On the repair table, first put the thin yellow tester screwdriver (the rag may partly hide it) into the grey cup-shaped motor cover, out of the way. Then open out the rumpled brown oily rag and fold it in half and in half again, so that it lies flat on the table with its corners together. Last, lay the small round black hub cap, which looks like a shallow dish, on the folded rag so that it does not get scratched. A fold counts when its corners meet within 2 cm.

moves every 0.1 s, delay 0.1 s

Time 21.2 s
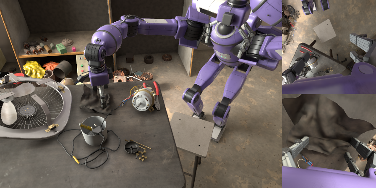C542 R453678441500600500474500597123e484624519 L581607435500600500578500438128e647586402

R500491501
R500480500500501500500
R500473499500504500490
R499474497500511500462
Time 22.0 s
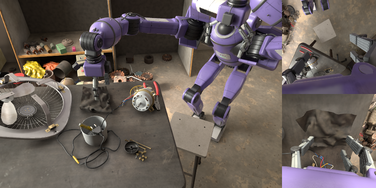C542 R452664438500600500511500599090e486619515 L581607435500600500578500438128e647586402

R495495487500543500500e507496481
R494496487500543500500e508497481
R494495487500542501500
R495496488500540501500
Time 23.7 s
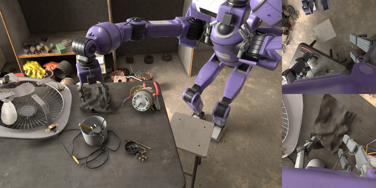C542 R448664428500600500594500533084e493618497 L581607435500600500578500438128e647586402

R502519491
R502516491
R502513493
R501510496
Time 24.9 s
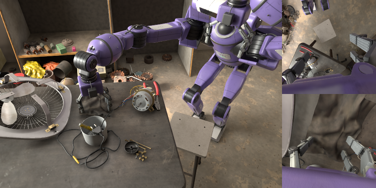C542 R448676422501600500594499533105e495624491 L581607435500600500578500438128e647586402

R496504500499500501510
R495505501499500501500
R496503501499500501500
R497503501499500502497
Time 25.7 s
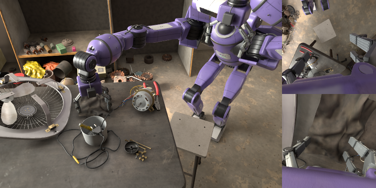C542 R446677423499600499595501532116e494625492 L581607436500600500578500438128e647586402

R495506500499499502500
hold
R497503501
R497500501
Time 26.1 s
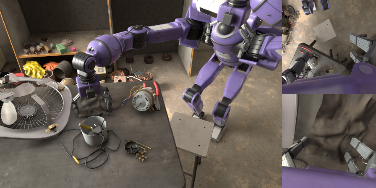C542 R445678422499600498594502533125e495626492 L581607435500600500578500438128e647586402

R497495501e498495504
R498488503499501501500e498489508
R499481508500503500490e498488510
R498479517501505499460
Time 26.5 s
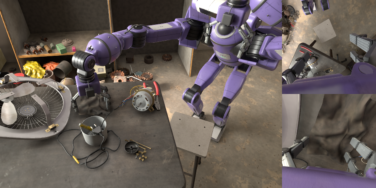C542 R444676423498600498595503532124e494623493 L581607435500600500578500438128e647586402

R497482527502508498460
R496484536501512498460
R497487542500514499460
R498490540500513499476
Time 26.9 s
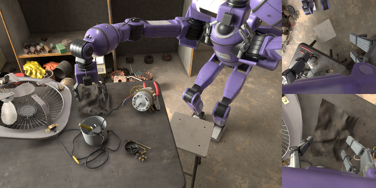C542 R443667434499600500598501520094e490619504 L581607435500600500578500438128e647586402

R498492533500511499500
R498495522501507499500
R499497514501504499500
R500499506
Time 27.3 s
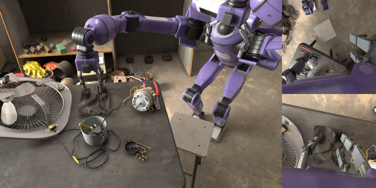C542 R442664448500600500600500504070e485618519 L581607435500600500578500438128e647586402

R500500502500501500500
hold
hold
R500503499
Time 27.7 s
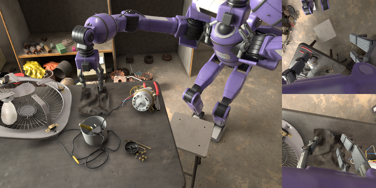C542 R442663450500600500600500502070e485618521 L581607435500600500578500438128e647586402

R500507500
R500513500
R500517500
R500518500e498504502
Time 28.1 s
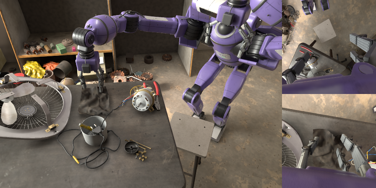C542 R442666450500600500600500502070e484619522 L581607435500600500578500438128e647586402

R500517500e499503503
R500513500
R500509500500500500509
R499505500
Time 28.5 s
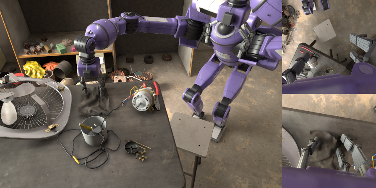C542 R442673450500600500600500502070e484621523 L581607435500600500578500438128e647586402

hold
R499505500500500500500
hold
R500503500
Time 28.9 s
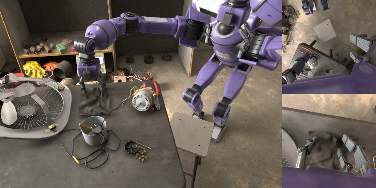C542 R442674450500600500600500502079e484622523 L581607435500600500578500438128e647586402

hold
hold
R499504500500500500509
hold
R499505500
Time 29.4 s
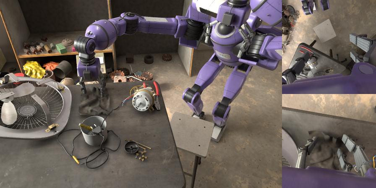C542 R442674450500600500600500502079e484622523 L581607435500600500578500438128e647586402

hold
R499505500500500500514
hold
R500503500
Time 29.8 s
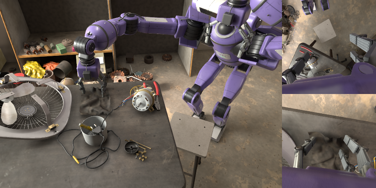C542 R442675450500600500600500502096e484622523 L581607435500600500578500438128e647586402

R500503500
R500504500
hold
R500503500
R500499500
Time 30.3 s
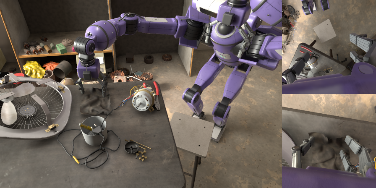C542 R442675450500600499600500502097e484622523 L581607435500600500578500438128e647586402

R500494500500499500490
R500486498500495500490
R500480497500490500490
R502481494500481500500
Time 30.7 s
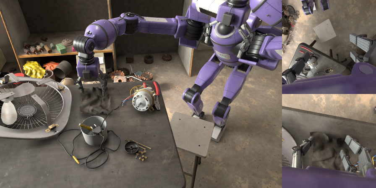C542 R442672450500600500600500505097e484621522 L581607435500600500578500438128e647586402

R502486492500471500500
R503490489501463501467e504493487
R503493488500459501500
R504494488500457500500
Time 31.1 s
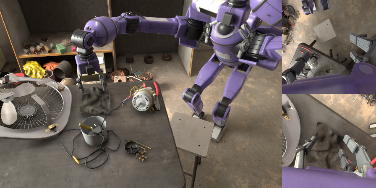C542 R442666447500600500590500545087e485619517 L581607435500600500578500438128e647586402

R503495488500457500500
R504495487500457500500
R504494488500458500500
R503494489500460500500e506494489
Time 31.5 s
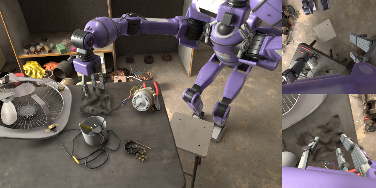C542 R444663441501600500544500590058e487619511 L581607435500600500578500438128e646586402

R503495490500465500500e505495489
R502497493500474501500e503497494
R501499496500484501500e501500498
R500499498500492500500
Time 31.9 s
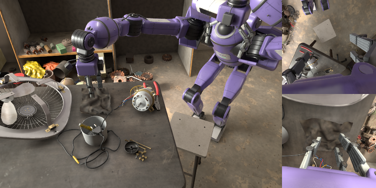C542 R445661437500600501494499600056e489617507 L581607435500600500578500438128e646586402

hold
hold
hold
R501500497500506500533
